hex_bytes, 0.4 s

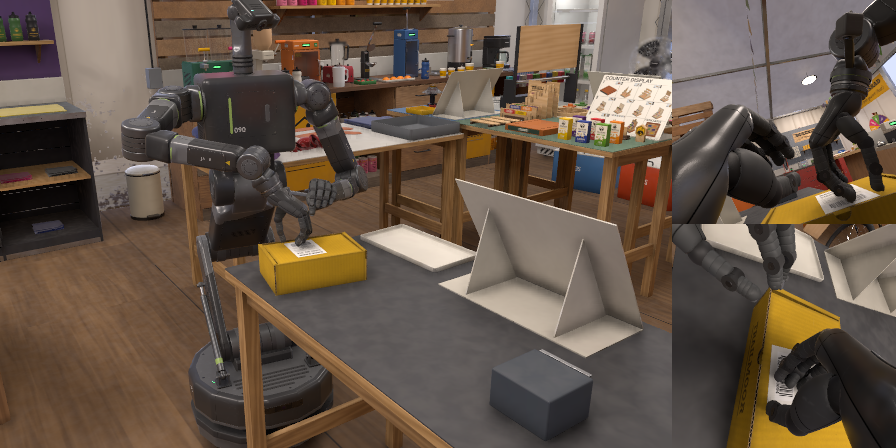R -125 550 1499, -11 99 0, 99 11 2, 22, tips 15 27 125, 21 64 125, 4 64 124, -12 67 122, -27 69 109. L -69 495 1588, -6 32 -94, -19 93 33, 15, tips 15 -32 124, 21 -62 125, 4 -62 126, -12 -62 121, -28 -64 109. Base. Camera 643, -1 32 95, 100 2 0

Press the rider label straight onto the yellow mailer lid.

7F27E272D800800800AF98007E080080A84580C80183880B80082080080082180079C7BE7C58008008009947FA8B97FD7FF75D80080075280080076C8007FE755801800800800
